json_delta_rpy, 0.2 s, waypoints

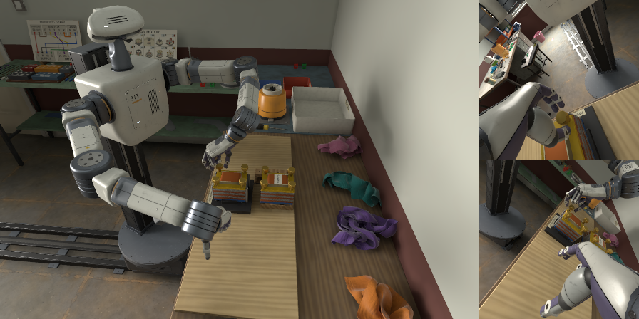R 628 -299 142, 0 1 -100, -41 91 1, 96, tips 15 -10 123, 24 103 125, 6 105 125, -10 40 66, -21 39 60. L 462 -15 133, 2 0 -100, 84 54 1, 35, tips 15 -21 124, 24 -71 125, 6 -71 125, -10 -41 59, -22 -40 54. Base. Camera 963 -698 807, -41 68 -61, 86 50 -2

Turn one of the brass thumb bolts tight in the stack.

{"right": {"position": {"x": -0.4, "y": 0.3, "z": 0.5}, "rotation": {"roll": -0.1, "pitch": 0.0, "yaw": 0.0}, "thumb": {"thumb_x": 0.1, "thumb_y": 0.0, "thumb_z": 0.0}, "index": {"index_x": 0.0, "index_y": 1.6, "index_z": 0.0}, "middle": {"middle_x": -0.2, "middle_y": -0.3, "middle_z": 0.0}, "ring": {"ring_x": 0.0, "ring_y": 0.1, "ring_z": -0.2}, "little": {"little_x": 0.2, "little_y": -0.1, "little_z": 0.0}}, "left": {"position": {"x": 0.5, "y": 1.8, "z": -0.3}, "rotation": {"roll": -0.7, "pitch": 0.0, "yaw": 28.9}, "thumb": {"thumb_x": 0.4, "thumb_y": -0.4, "thumb_z": 0.6}, "index": {"index_x": -0.2, "index_y": -0.2, "index_z": 0.4}, "middle": {"middle_x": 0.0, "middle_y": -0.9, "middle_z": 0.0}, "ring": {"ring_x": 0.0, "ring_y": 0.9, "ring_z": 5.9}, "little": {"little_x": 0.7, "little_y": 1.5, "little_z": 4.7}}}
